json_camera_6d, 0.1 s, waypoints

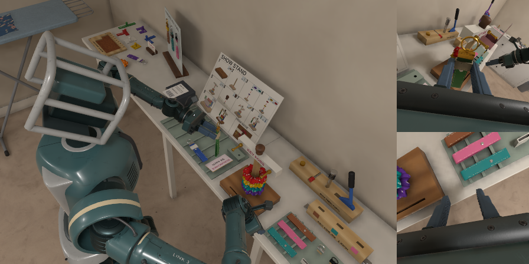R 207 322 1152, 47 46 75, 35 69 -64, 50. L 65 6 1281, 85 50 -16, -42 47 -78, 31. Base. Camera 1932, -1 -69 -72
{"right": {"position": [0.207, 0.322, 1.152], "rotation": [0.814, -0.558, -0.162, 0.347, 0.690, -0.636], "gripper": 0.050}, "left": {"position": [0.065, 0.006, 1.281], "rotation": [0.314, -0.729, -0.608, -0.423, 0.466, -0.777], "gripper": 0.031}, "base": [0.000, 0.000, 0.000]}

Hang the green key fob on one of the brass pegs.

{"right": {"position": [0.208, 0.322, 1.152], "rotation": [0.814, -0.558, -0.162, 0.347, 0.690, -0.636], "gripper": 0.050}, "left": {"position": [0.073, 0.046, 1.269], "rotation": [0.283, -0.838, -0.466, -0.147, 0.442, -0.885], "gripper": 0.000}, "base": [0.000, -0.001, -0.001]}
